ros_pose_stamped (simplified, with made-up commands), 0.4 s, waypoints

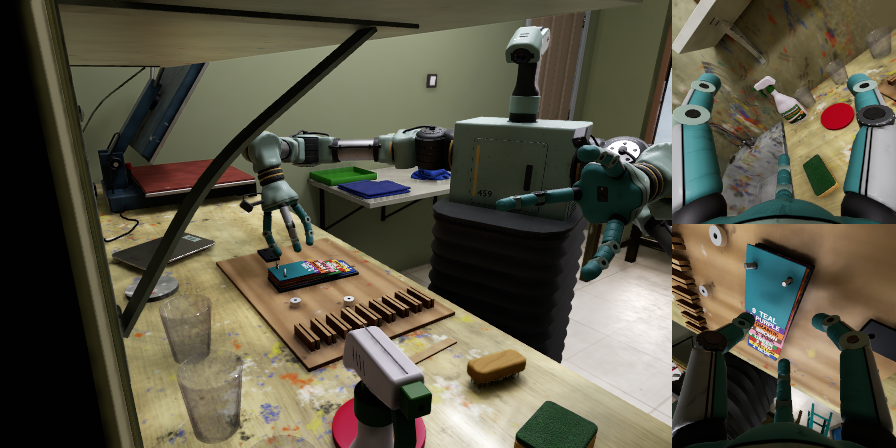R 446 -363 80, 1 41 -91, -59 -74 -34, 75, tips 0 -47 153, 39 22 152, -39 23 152. L 541 197 287, 91 -40 -8, -41 -90 -16, 142, tips 0 82 147, 71 -41 147, -71 -41 147. Base. Camera 1116 298 445, -74 -59 -32, -62 78 -1
right_pose: {position: {x: 0.4463, y: -0.3635, z: 0.0802}, orientation: {x: -0.930, y: 0.304, z: 0.059, w: 0.200}}
right_gripper: {position: 0.0751}
right_thumb: {thumb_x: 0.0000, thumb_y: -0.0468, thumb_z: 0.1526}
right_index: {index_x: 0.0390, index_y: 0.0225, index_z: 0.1523}
right_middle: {middle_x: -0.0388, middle_y: 0.0225, middle_z: 0.1523}
left_pose: {position: {x: 0.5410, y: 0.1973, z: 0.2872}, orientation: {x: 0.707, y: -0.207, z: 0.671, w: 0.086}}
left_gripper: {position: 0.1421}
left_thumb: {thumb_x: 0.0000, thumb_y: 0.0820, thumb_z: 0.1466}
left_index: {index_x: 0.0711, index_y: -0.0411, index_z: 0.1465}
left_middle: {middle_x: -0.0711, middle_y: -0.0410, middle_z: 0.1465}
base: {forward: 0.0000, left: 0.0000, turn_left: 0.000}

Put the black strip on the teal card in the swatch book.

right_pose: {position: {x: 0.4463, y: -0.3635, z: 0.0801}, orientation: {x: -0.930, y: 0.304, z: 0.059, w: 0.200}}
right_gripper: {position: 0.1421}
right_thumb: {thumb_x: 0.0000, thumb_y: -0.0818, thumb_z: 0.1465}
right_index: {index_x: 0.0707, index_y: 0.0411, index_z: 0.1463}
right_middle: {middle_x: -0.0710, middle_y: 0.0411, middle_z: 0.1463}
left_pose: {position: {x: 0.5408, y: 0.1974, z: 0.2872}, orientation: {x: 0.706, y: -0.207, z: 0.672, w: 0.086}}
base: {forward: 0.0004, left: 0.0004, turn_left: 0.000}
